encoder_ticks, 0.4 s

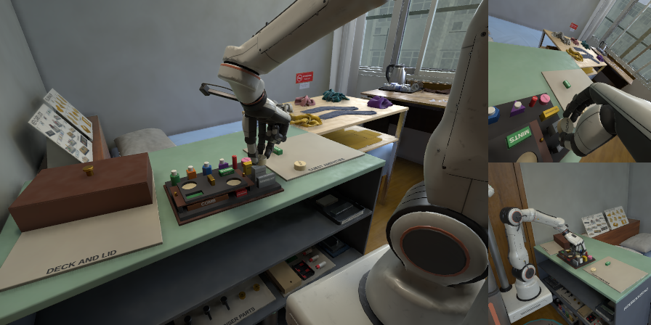R joints -20 -5 122 -61 70 79, 524 44 107, 3 3 -100, 55 -84 -1, 34, tips 21 40 177, 34 94 178, 9 95 178, -14 61 79, -31 59 72. Torso joints 413. Base. Camera -72 372 419, 81 -38 -44, -44 -90 -5
1818,1986,3439,1359,2840,2949,34,21,40,177,34,94,178,9,95,178,-14,61,79,-31,59,72,413,0,0,2048

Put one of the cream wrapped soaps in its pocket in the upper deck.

1695,2038,3386,1355,2941,3026,19,23,52,174,33,88,177,9,91,176,-14,62,79,-30,59,73,413,0,0,2048
